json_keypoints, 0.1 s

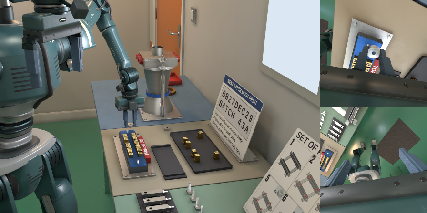R 369 -192 520, 0 0 -100, 0 -100 0, 110. L 110 487 77, 0 1 -100, 67 74 0, 25. Base. Camera 887 -752 749, -42 82 -38, 89 46 0
{"right": {"points": [369.5, -191.8, 639.9, 369.4, -126.7, 520.0, 369.4, -256.7, 519.9]}, "left": {"points": [110.8, 485.9, 196.7, 125.4, 503.3, 76.7, 95.1, 470.1, 76.6]}, "base": [0.0, 0.0, 0.000]}

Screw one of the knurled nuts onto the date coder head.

{"right": {"points": [369.6, -191.7, 640.1, 369.6, -126.6, 520.1, 369.6, -256.6, 520.0]}, "left": {"points": [103.5, 476.7, 192.6, 108.1, 487.0, 72.7, 97.5, 467.8, 72.6]}}
